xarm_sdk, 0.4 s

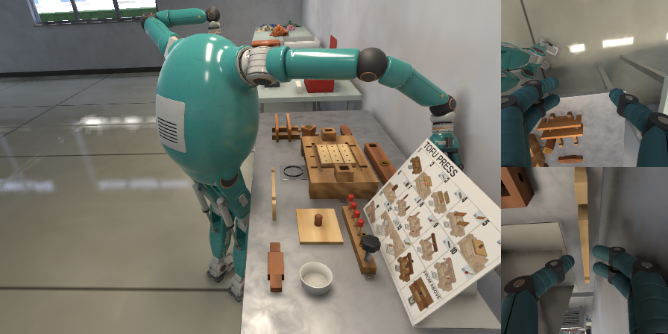R 270 -776 849, -34 -31 -89, 66 -75 1, 21, tips 0 -21 145, 12 17 146, -12 18 146. L 309 334 1067, 0 0 -100, 86 51 0, 60, tips 0 39 146, 12 -38 147, -12 -38 147. Base. Camera -744 -932 1418, 61 61 -51, 69 -72 -5
right.set_servo_cartesian([269.7, -776.5, 849.3, 179.2, 27.6, 40.6])
right.set_gripper_position(144)
right.move_thumb(0.0, -21.0, 145.4)
right.move_index(11.5, 17.4, 146.3)
right.move_middle(-11.5, 17.6, 146.4)
left.set_servo_cartesian([308.9, 333.6, 1067.2, -179.9, 0.1, 120.7])
left.set_gripper_position(406)
left.move_thumb(0.0, 39.1, 145.8)
left.move_index(11.5, -38.3, 146.5)
left.move_middle(-11.5, -38.2, 147.0)
base.move(0.0, 0.0, 0.0)

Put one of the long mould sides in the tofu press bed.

right.set_servo_cartesian([270.2, -782.1, 832.9, 180.0, 27.5, 41.0])
right.set_gripper_position(175)
right.move_thumb(0.0, -21.5, 145.1)
right.move_index(11.5, 22.4, 147.3)
right.move_middle(-11.5, 21.6, 147.2)
left.set_servo_cartesian([309.6, 332.5, 1067.3, -179.9, 0.0, 120.7])
left.set_gripper_position(409)
left.move_thumb(0.0, 39.0, 145.8)
left.move_index(11.5, -37.5, 147.2)
left.move_middle(-11.5, -37.7, 147.1)
base.move(0.1, 0.0, 0.0)
